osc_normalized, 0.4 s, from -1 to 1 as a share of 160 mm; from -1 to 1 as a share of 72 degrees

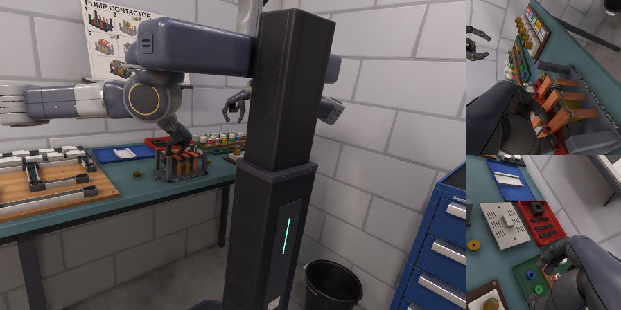R 401 -301 180, 0 0 -100, 82 57 0, 37, tips 15 21 124, 24 73 126, 6 73 125, -10 40 66, -22 39 59. L 323 27 92, 48 3 -87, -5 100 0, 11, tips 15 -28 124, 15 -65 125, 7 -44 65, -10 -41 58, -22 -40 52. Base. Camera -473 450 390, 71 -63 -31, -63 -77 9

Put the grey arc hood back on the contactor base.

[0.199, 0.441, -0.181, 0.001, 0.004, -0.175, 0.25, 0.000, 0.000, 0.000, 0.000, 0.000, 0.000, 0.000, 0.000, 0.000, 0.000, 0.000, 0.000, 0.000, 0.000, 0.000, 0.033, 0.171, 0.233, 0.000, 0.055, 0.003, 0.77, 0.000, 0.000, 0.000, 0.000, 0.000, 0.000, -0.003, -0.003, 0.018, 0.001, -0.003, 0.029, 0.004, 0.005, 0.031, 0.000, 0.000, 0.000]
